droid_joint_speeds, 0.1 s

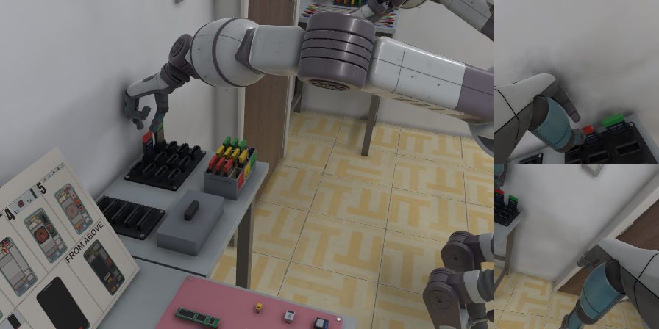R joints 140 36 -81 130 72 -98 91, 602 -5 239, 0 0 -100, 100 0 0, 119, tips 21 -14 152, 30 130 154, 6 130 155. L joints -22 132 40 82 75 -45 66, 937 470 118, 8 3 -100, -91 -40 -9, 5, tips 21 -40 153, 24 -77 155, 9 -54 93. Torso joints 286. Base. Camera 84 1313 738, 45 -72 -53, -83 -55 4

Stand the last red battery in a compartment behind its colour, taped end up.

[-0.01, 0.00, -0.01, -0.01, -0.01, 0.01, -0.01, 0.00, 0.000, 0.000, 0.000, 0.000, 0.000, 0.000, 0.000, 0.000, 0.000, -0.04, 0.02, 0.01, -0.05, 0.01, 0.02, -0.01, 0.95, 0.000, 0.000, 0.000, 0.000, 0.000, 0.000, 0.000, 0.000, 0.000, 0.000, 0.000, 0.000, 0.00]
